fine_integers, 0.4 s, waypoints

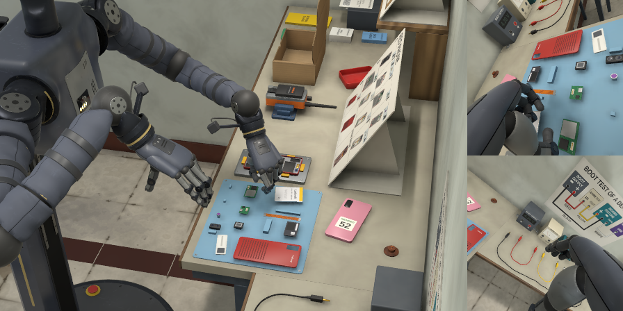R 430 -281 366, 0 0 -100, 100 0 0, 96, tips 15 -12 123, 21 106 124, 4 106 125, -13 107 122, -28 104 102. L 498 141 37, 0 1 -100, -64 77 1, 17, tips 17 -24 107, 17 -69 108, 6 -43 74, -10 -40 66, -21 -39 60. Base. Camera 841 -1369 1339, -21 76 -61, 97 23 -4
42972,-28065,36624,-22210,-22203,25,9600,1493,-1205,12306,2112,10565,12424,394,10633,12532,-1255,10668,12163,-2816,10436,10223,49791,14061,3655,10764,-29507,-115,1694,1676,-2439,10666,1697,-6918,10757,608,-4347,7400,-1001,-4049,6609,-2145,-3922,5955,0,0,0

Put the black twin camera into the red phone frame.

42964,-28093,36627,-22216,-22207,14,9600,1492,-1200,12307,2112,10562,12425,393,10631,12533,-1256,10666,12164,-2816,10434,10224,44194,6685,3374,18073,-25664,-111,1712,1667,-2465,10665,1739,-6914,10753,605,-4355,7396,-1005,-4055,6586,-2122,-3931,5942,2,0,0
